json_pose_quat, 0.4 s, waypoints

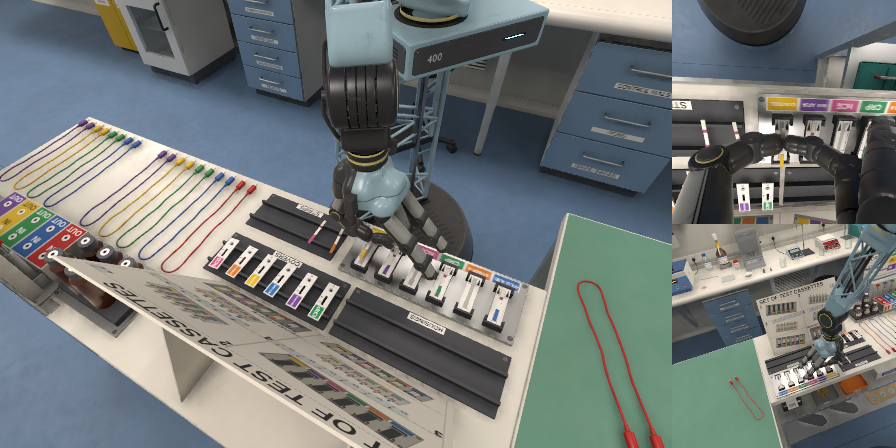R 448 -338 38, 6 4 -100, 80 60 7, 0, tips 0 -13 158, 30 116 164, 0 9 160, -30 116 164. Camera 818 -538 565, -62 22 -75, 40 92 -5
{"arm": {"position": [0.448, -0.338, 0.038], "rotation": [0.017, 0.445, 0.895, 0.031], "gripper": 0.000, "thumb": [0.000, -0.013, 0.158], "index": [0.030, 0.116, 0.164], "middle": [0.000, 0.009, 0.160], "ring": [-0.030, 0.116, 0.164]}}

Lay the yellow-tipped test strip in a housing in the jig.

{"arm": {"position": [0.448, -0.339, 0.029], "thumb": [0.000, -0.011, 0.157], "index": [0.030, 0.120, 0.161], "middle": [0.000, 0.006, 0.159]}}
